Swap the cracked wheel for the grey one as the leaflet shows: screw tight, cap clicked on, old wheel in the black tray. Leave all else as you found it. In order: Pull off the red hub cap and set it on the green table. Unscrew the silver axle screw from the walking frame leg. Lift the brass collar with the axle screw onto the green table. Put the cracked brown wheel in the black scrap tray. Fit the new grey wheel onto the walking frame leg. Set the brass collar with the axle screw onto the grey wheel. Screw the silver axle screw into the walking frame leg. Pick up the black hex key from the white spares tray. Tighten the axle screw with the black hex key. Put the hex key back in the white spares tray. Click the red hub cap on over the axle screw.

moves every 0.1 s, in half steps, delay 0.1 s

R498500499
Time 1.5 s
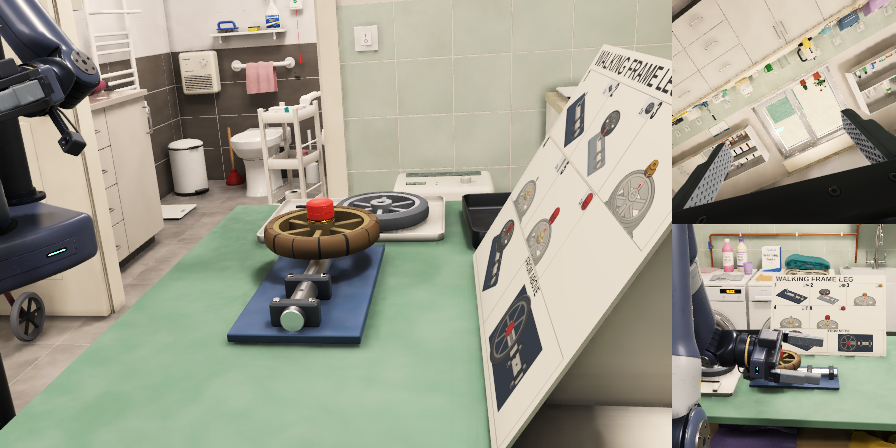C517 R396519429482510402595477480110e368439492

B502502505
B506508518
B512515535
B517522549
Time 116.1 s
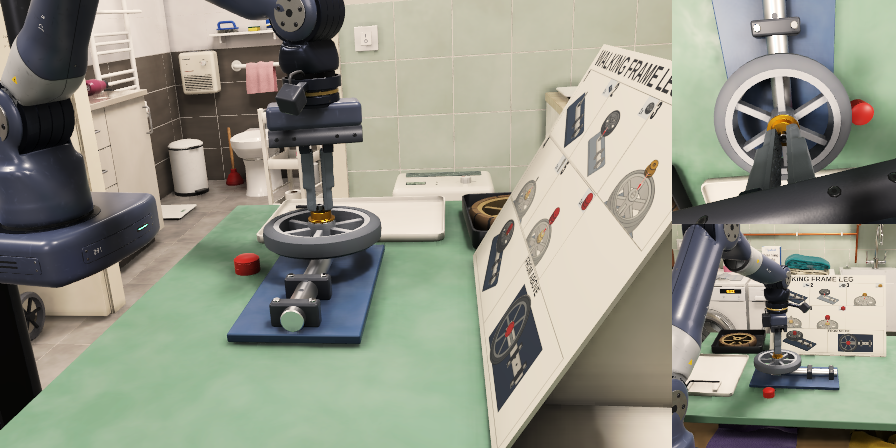C517 R495556445500600500401500514009e429458481

R499500501499606501500
R499500501499606501500
R499500501499606501500
R497500500497606500500
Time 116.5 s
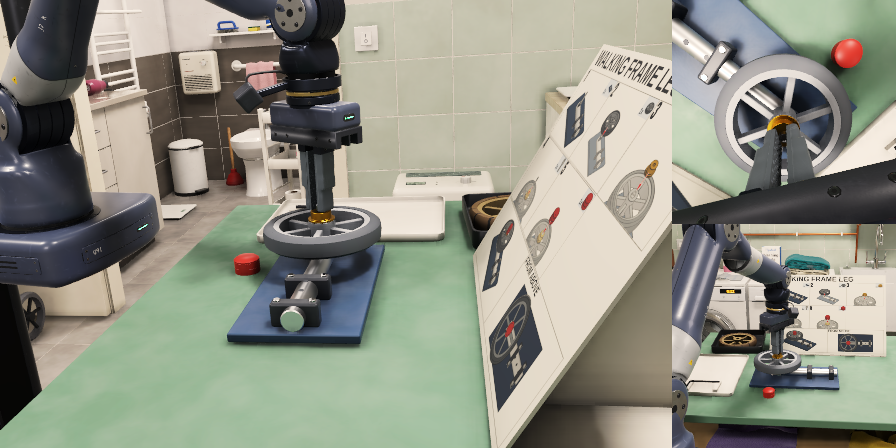C517 R495556445500600500442500581009e429458481

R497500500497606500500
R497500500499606501500
R499500501499600501500
R499498501500562500500
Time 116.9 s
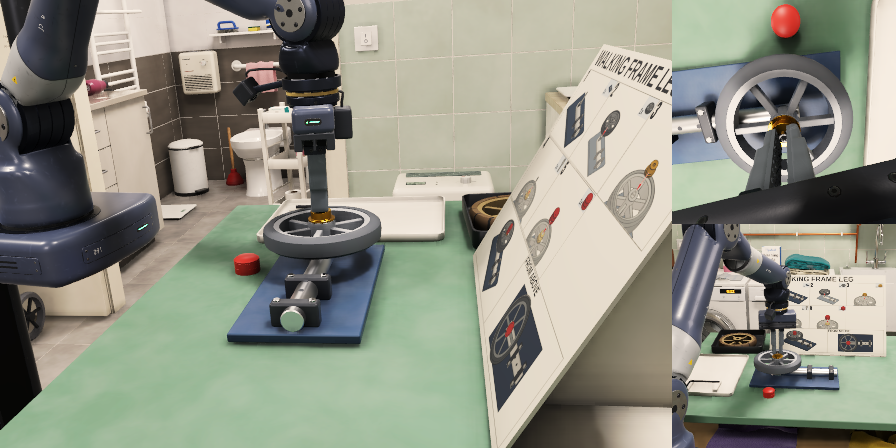C517 R495556445500600500516500599009e429458481

hold
hold
R497498500500500500500
hold
R497498500500496500510
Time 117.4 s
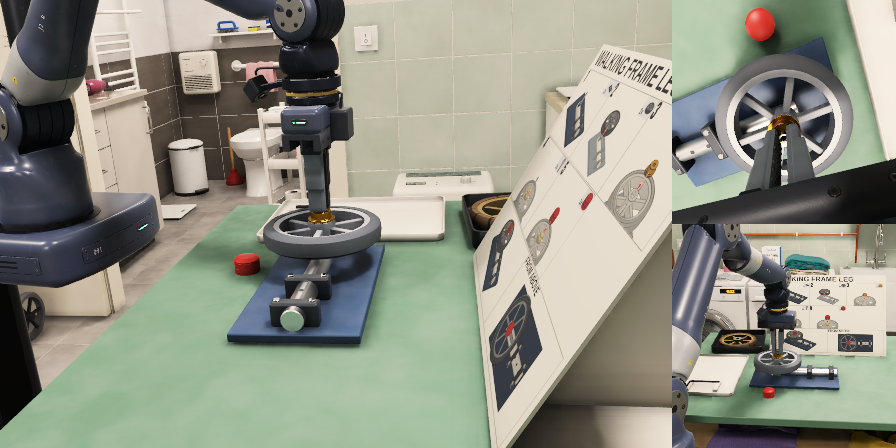C517 R495556445500600500526500597008e429458481

R499498501500482500508
R499498501500462500500
R497500500501432499500
R497500500501408499500
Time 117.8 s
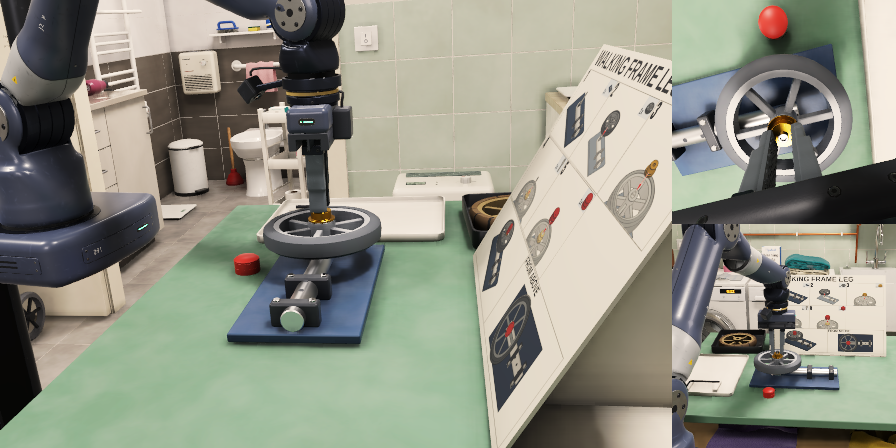C517 R495556446500600500496500600016e429458481

R499498499501396499500
R500498500501394499500
R499500501501394499500
R499500501501392499500
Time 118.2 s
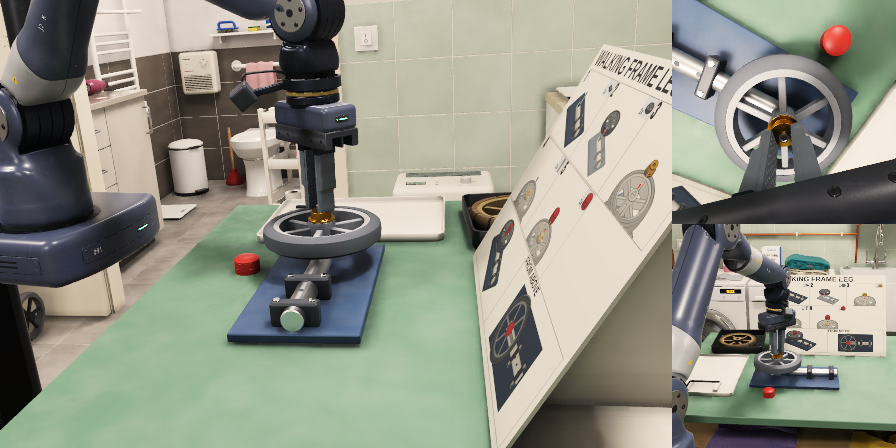C517 R495556445500600500426500567016e429458481

R497498500501394499500
R497498500501394499500
R497498500501396499500
R500498500501394499500
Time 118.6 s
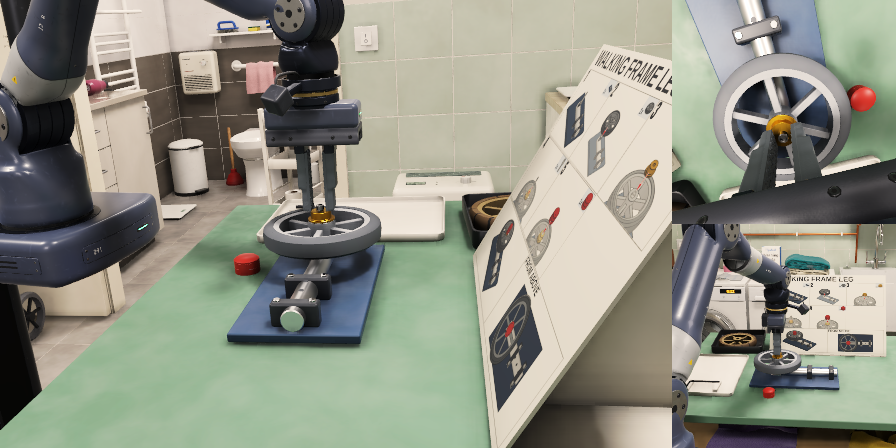C517 R495556445500600500400500493016e429458481

R500498500501394499500
R497500500501394499500
R497500500501394499500
R497498500501392499500
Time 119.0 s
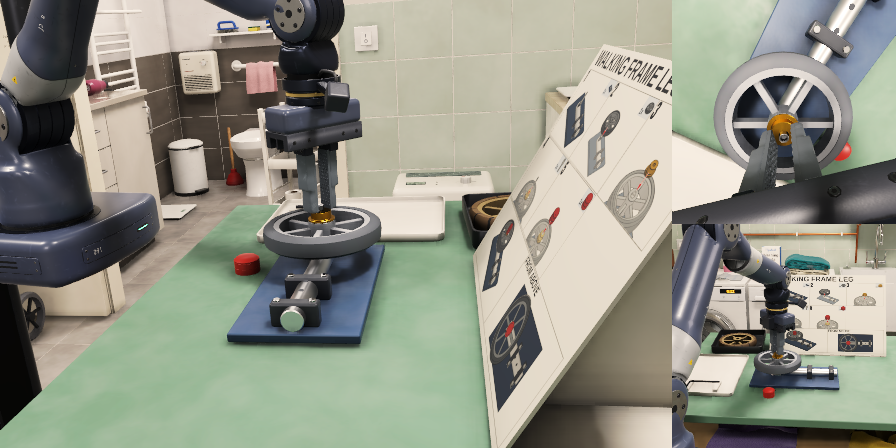C517 R495556445500600500435500424016e429458481

R499498501500392500500
R497498500500394500500
R500498500501394499500
R499498499501394499500
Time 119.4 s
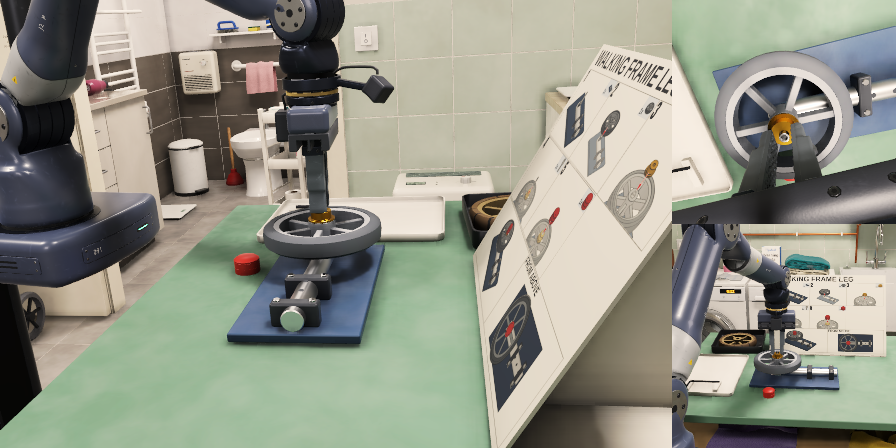C517 R495556445500600500510500401016e429458482

R497500500501392499500
R497500500501392499500
R499498501501394499500
R499498501501394499500
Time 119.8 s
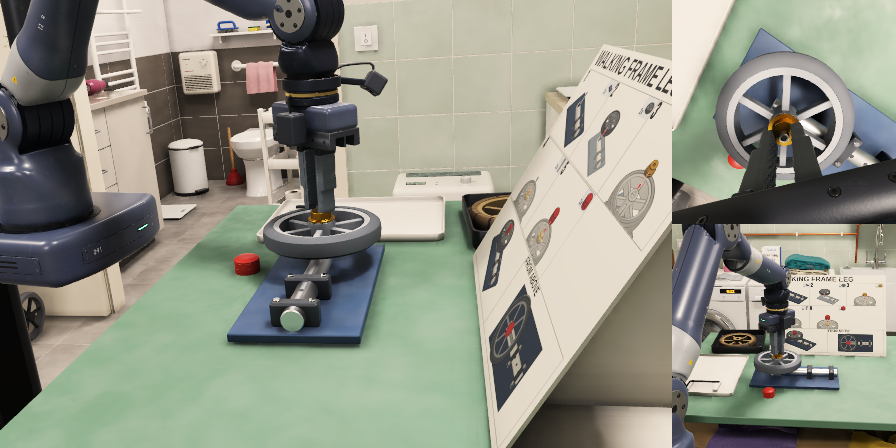C517 R495556445500600500579500439016e429458481

R499498501501394499500
R497498500500394500500
R499498499500394500500
R500498500501394499500
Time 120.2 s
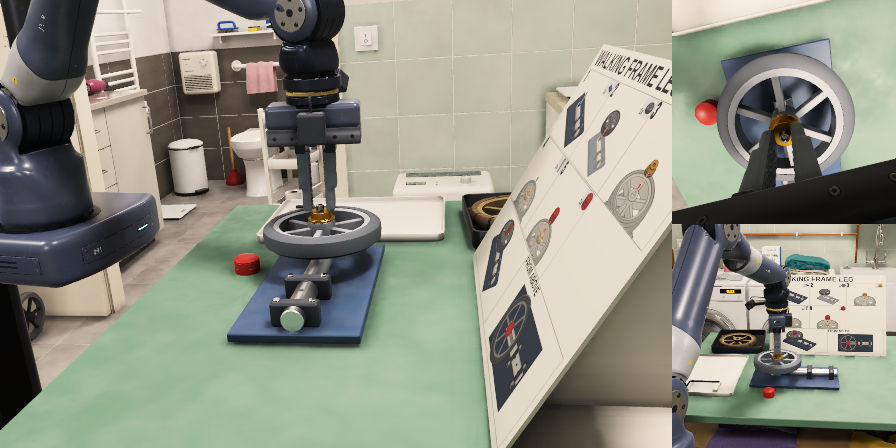C517 R495556445500600500599500514016e429458482

R497500500501394499500
R497500500501404499483
R497498500501454499500
R499498501500516500500
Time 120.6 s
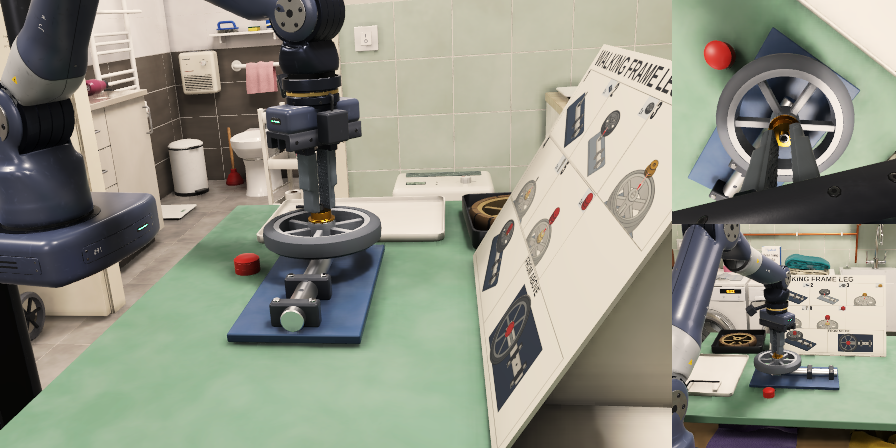C517 R495556445500600500573500569009e429458481

R497498500499564501500
R497498500499594501500
R497498500499604501500
R497498500497606500500
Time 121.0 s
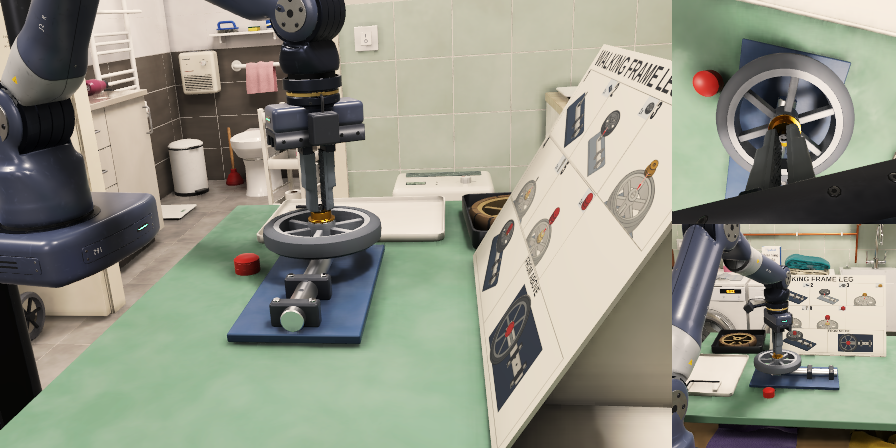C517 R495556445500600500599500514008e429458481

R497498500497606500500
R497498500499606501500
R497498500499606501500
R497498500499606501500
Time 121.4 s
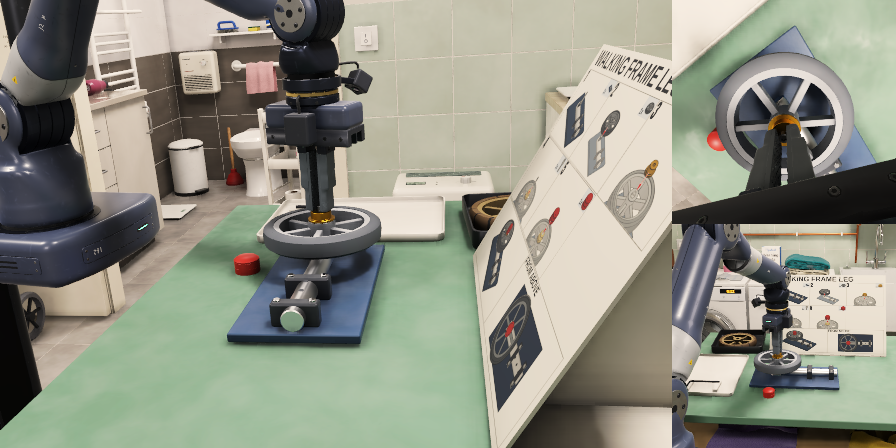C517 R495556445500600500579500438008e429458482

R497498500499606501500
R497498500500606500500
R497498500500606500500
R497498500499606501500
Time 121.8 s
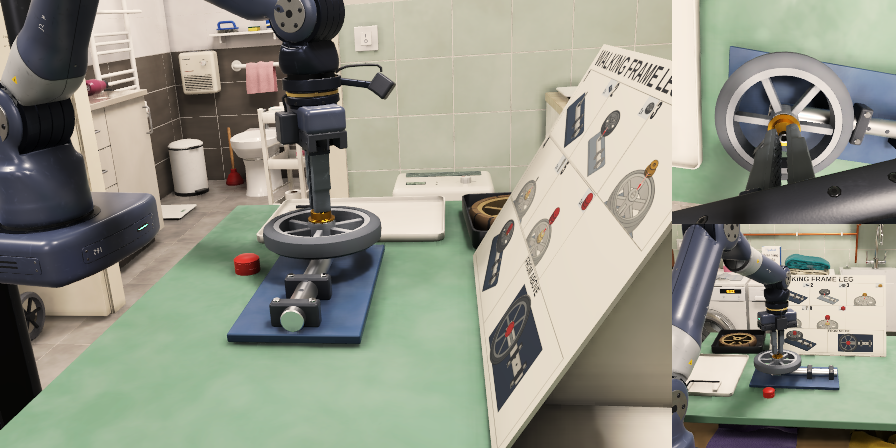C517 R495556445501600500510500401008e429458481

R497498500499608501500
R497498500499608501500
R497498500499606501500
R497498500499606501500
